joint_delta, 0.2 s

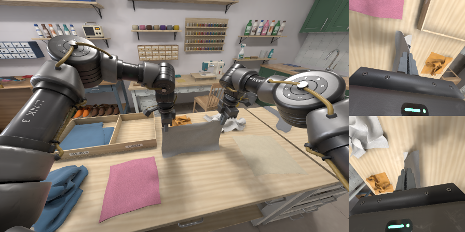R joints 110 -4 -130 42 -69 41 25, 700 -121 1048, 10 5 -99, -91 -40 -11, 3. L joints 119 16 -119 94 -70 21 98, 573 168 1049, 10 5 -99, 91 40 11, 3. Torso joints 734. Base. Camera 135 21 1447, 80 19 -57, 23 -97 0

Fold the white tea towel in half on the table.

R502481477451519524493497 L515494490478497490482497 B500500500
